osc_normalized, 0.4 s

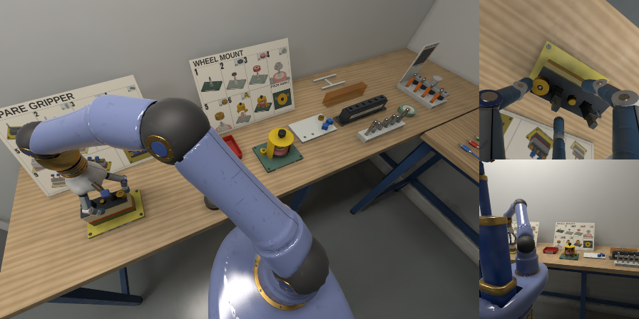R 376 445 100, -1 -1 -100, -19 98 -1, 77, tips 0 -50 147, 39 23 147, -39 22 147. Base. Head -14 54. Camera 13 132 666, 57 -14 -81, -24 -97 0

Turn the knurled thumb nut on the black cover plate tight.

[-0.024, -0.084, 0.003, 0.000, 0.000, 0.000, -0.02, 0.000, 0.018, -0.004, 0.000, 0.000, 0.000, 0.000, 0.000, 0.000, -0.001, -0.001, 0.002, 0.000, 0.000]
